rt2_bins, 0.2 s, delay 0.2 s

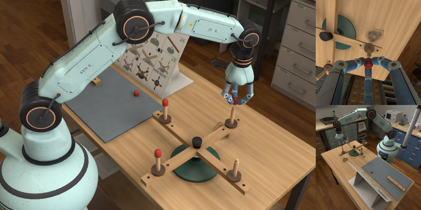R 456 -419 208, -1 0 -100, 88 -48 -1, 16, tips 0 -16 145, 14 8 146, -14 7 146. Base. Camera -504 -771 1039, 62 44 -65, 57 -82 -1

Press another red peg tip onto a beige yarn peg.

0 128 128 123 128 128 128 252 128 128 128 128 128 128 128 128 128 128 128 128
